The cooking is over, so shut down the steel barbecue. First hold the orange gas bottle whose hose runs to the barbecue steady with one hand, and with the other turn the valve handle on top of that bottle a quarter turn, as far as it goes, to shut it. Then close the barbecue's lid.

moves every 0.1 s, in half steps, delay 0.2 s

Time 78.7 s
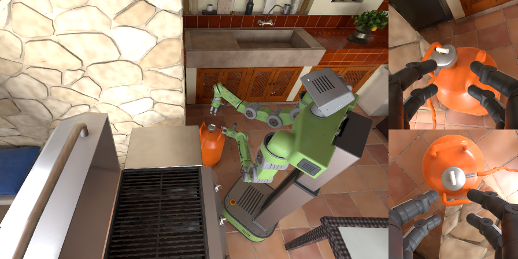C550 R549772536500600500448500415035t519474647i518525647m482526647r482475646e605715483 L570795505467556576590542509041t518528646i518471647m482471647r482528646e590753381

R502458499e499458503 L501458497e499458503
R502458499e499456503 L501458497e498458501
R501456497e498456501 L499458498e499458503
R501456497e498456501 L500456500e499458503
R501456497e498456501 L501456497e499458503
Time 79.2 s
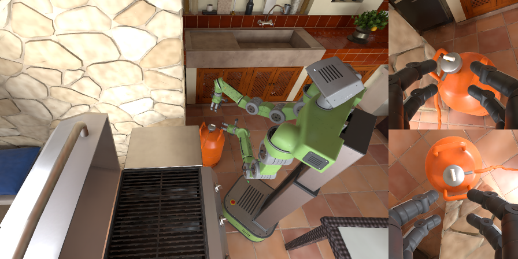C550 R549761536500600500448500415035t519474647i518525647m482526647r482475646e605704483 L570783505467556576590542509041t518528646i518471647m482471647r482528646e590742381

R502456496e498456501 L501456497e500458500
R502456496e498456501 L501458497e498458501
R501456497e498456504 L502456499e499458503
R501458497e498458504 L502460499e499458503
R501458497e498458504 L499458498e499458503
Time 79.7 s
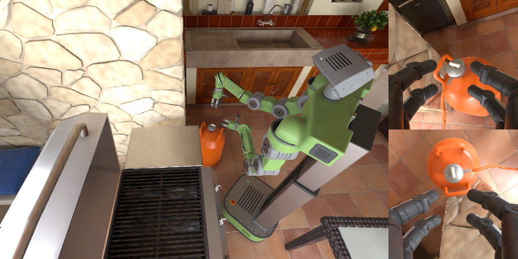C550 R549749536500600500448500415035t519474647i518525647m482526647r482475646e605693482 L570772505467556576590542509041t518528646i518471647m482471647r482528646e590731381

R501458497e498456504 L499458498e498458501
R501456497e498456504 L501456497e498458501
R501460497e499458503 L501460497e499458503
R502466496e499460503 L501468497e499458503
R502474499e499466503 L502478499e499466503
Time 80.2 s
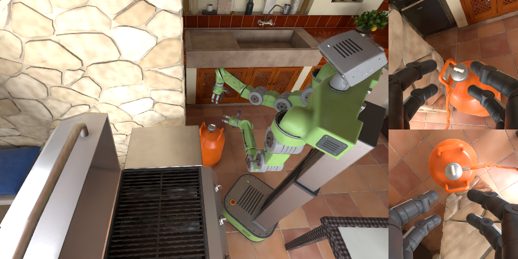C550 R549739536500600500448500415035t519474647i518525647m482526647r482475646e605682482 L570762505467556576590542509041t518528646i518471647m482471647r482528646e590720381

R502486499 L502486499e499482503
hold
R501496497
hold
hold
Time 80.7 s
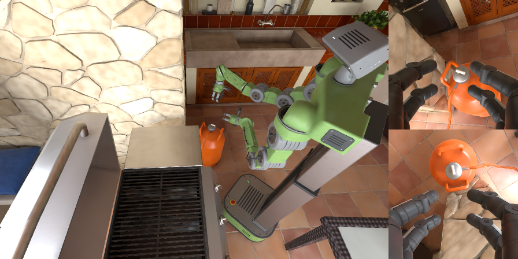C550 R549736536500600500448500415035t519474647i518525647m482526647r482475646e605678483 L570759505467556576590542509041t518528646i518471647m482471647r482528646e590715381

hold
L483480492501498497500t500505500i500495500m500495500r500505500
L463458484502494496500t500510500i500490500m500490500r500510500
L444438477503490493500
L434424472503486493500m500495500
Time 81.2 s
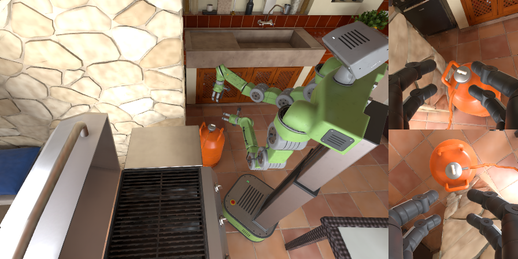C550 R549736536500600500448500415035t519474647i518525647m482526647r482475646e605678482 L567755504466556576591540511050t518533646i518467647m482467647r482533646e590715379

L429416468503484491500
L427414464503482491500
L430414462503482491500
L430416459503480491500
L431416457503478491500
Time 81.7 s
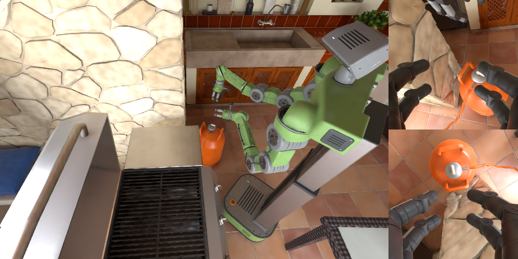C550 R549736536500600500448500415035t519474647i518525647m482526647r482475646e605678482 L548734496461557573592532525061t518538646i518462646m482462647r482538646e587714376

L434416454505478490500
L437416451504478488500
L437416448504476488500
L437416448504476488500
L440416444506474487500
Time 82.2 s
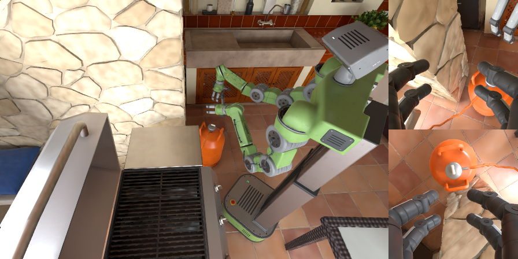C550 R549736536500600500448500415035t519474647i518525647m482526647r482475646e605678482 L532714485455558568589522541061t518538646i518462646m482462647r482538646e585712376

L441418443506474487500
L443418439506472487500
L444418436506472487500
L446418435507470486500
L447420434508470487500
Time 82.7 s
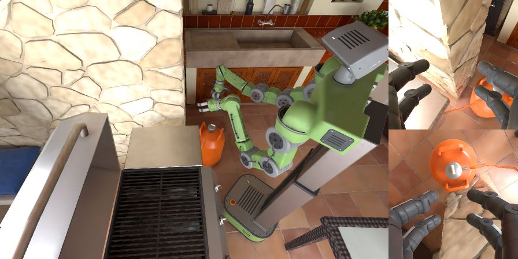C550 R549736536500600500448500415035t519474647i518525647m482526647r482475646e605678482 L515691468447561559578507563061t518538646i518462646m482462647r482538646e577705382

L448422431508470487500
L450422427510468486500
L452422426510468486500
L454424425511468488500
L455424424511466488500
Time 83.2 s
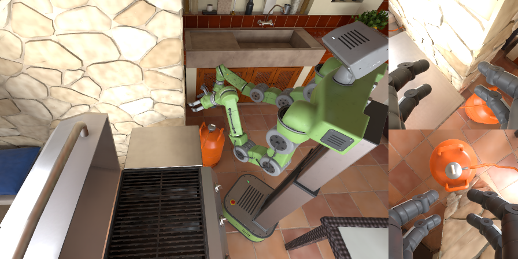C550 R549736536500600500448500415035t519474647i518525647m482526647r482475646e605678482 L501670449440563549558492581061t518538646i518462646m482462647r482538646e567695387

L457426423512466490500
L458428420512466490500
L459428419515466490500
L461430418516466492500
Re497500502 L463432417516464492500e474442479
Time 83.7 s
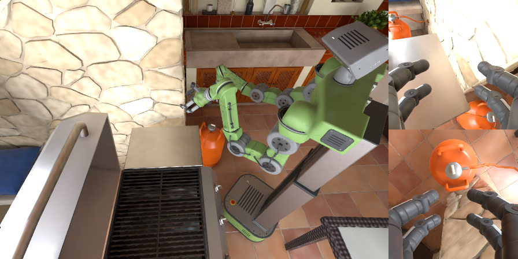C550 R549736536500600500448500415035t519474647i518525647m482526647r482475646e605678482 L489651429433564538530476592061t518538646i518462646m482462647r482538646e557681386

L464434416517464494500
L467436416517466496500
L468438418517466496500
L468440418518466498500
L469442415519466500500
